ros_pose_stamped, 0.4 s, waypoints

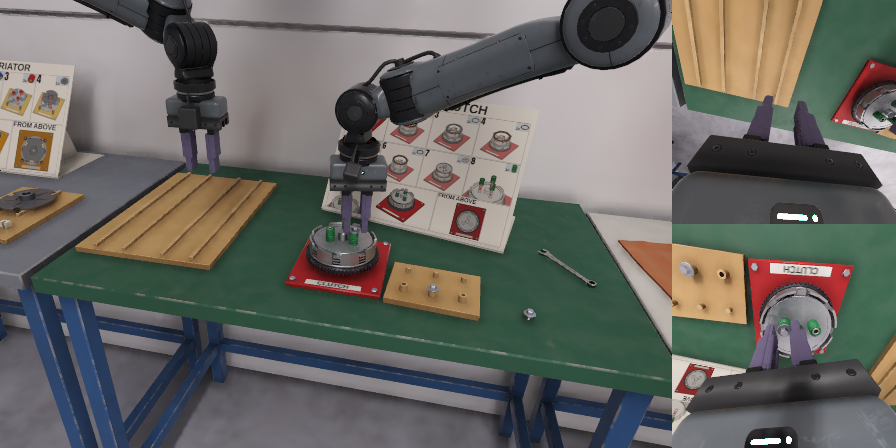R 163 -81 101, 1 0 -100, -24 97 0, 21. L 180 212 177, 0 0 -100, 8 -100 0, 32. Base. Camera -579 -187 488, 87 17 -46, 20 -98 3
right_pose: {position: {x: 0.1630, y: -0.0815, z: 0.1010}, orientation: {x: -0.119, y: 0.993, z: -0.002, w: 0.003}}
right_gripper: {position: 0.0207}
left_pose: {position: {x: 0.1805, y: 0.2118, z: 0.1772}, orientation: {x: -0.999, y: -0.041, z: -0.002, w: 0.000}}
left_gripper: {position: 0.0318}
base: {forward: 0.0000, left: 0.0000, turn_left: 0.000}

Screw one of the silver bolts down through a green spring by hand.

right_pose: {position: {x: 0.1641, y: -0.0814, z: 0.1009}, orientation: {x: -0.460, y: 0.888, z: 0.001, w: 0.000}}
left_pose: {position: {x: 0.1806, y: 0.2116, z: 0.1774}, orientation: {x: -0.999, y: -0.041, z: -0.002, w: 0.000}}
base: {forward: -0.0001, left: 0.0001, turn_left: 0.000}
